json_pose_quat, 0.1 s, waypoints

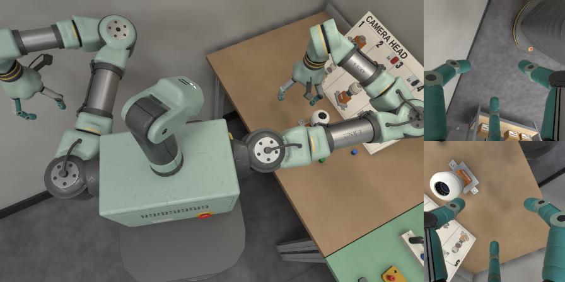R 281 -422 1025, 0 0 -100, 75 66 0, 99, tips 0 -58 147, 50 29 146, -50 29 146. L 322 359 1079, 1 0 -100, -27 -96 -1, 81, tips 0 49 146, 42 -24 146, -42 -24 146. Base. Camera -168 -63 1781, 39 -6 -92, -15 -99 0
{"right": {"position": [0.281, -0.422, 1.025], "rotation": [0.001, 0.413, 0.911, -0.001], "gripper": 0.099, "thumb": [0.000, -0.058, 0.147], "index": [0.050, 0.029, 0.146], "middle": [-0.050, 0.029, 0.146]}, "left": {"position": [0.322, 0.359, 1.079], "rotation": [0.002, -0.990, 0.138, -0.002], "gripper": 0.081, "thumb": [0.000, 0.049, 0.146], "index": [0.042, -0.024, 0.146], "middle": [-0.042, -0.024, 0.146]}, "base": [0.000, 0.000, 0.000]}

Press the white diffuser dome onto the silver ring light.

{"done": true}
